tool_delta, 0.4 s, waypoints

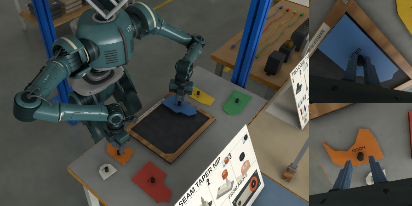R -139 1018 772, 0 100 1, 71 1 -71, 35. L 139 1025 1058, -2 100 -7, 99 1 -16, 15. Base. Camera 1072, 1 70 72, 100 -2 0

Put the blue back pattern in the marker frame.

R500500504 L501500504500500499485 B500500500
